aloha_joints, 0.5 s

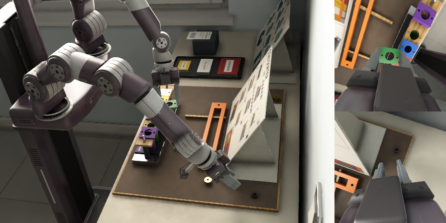R joints 15 54 29 55 56 25 -93, 657 -268 80, 51 23 -83, 48 -88 5, 37. L joints -17 1 61 88 41 26 -95, 393 20 147, 8 -32 -94, -97 -24 0, 55. Torso joints 745. Base. Camera 804 -1191 1071, -26 75 -60, 96 24 -12
[-0.298, 0.009, 1.060, 1.531, 0.711, 0.453, -1.658, 0.59, 0.261, 0.949, 0.506, 0.953, 0.984, 0.433, -1.624, 0.39, 0.745, 0.000, 0.000, 0.000]

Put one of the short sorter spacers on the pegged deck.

[-0.569, 0.026, 1.043, 1.514, 0.700, 0.459, -1.620, 0.48, 0.238, 1.383, 0.168, 0.650, 0.811, 0.527, -1.271, 0.39, 0.745, 0.000, 0.000, 0.000]
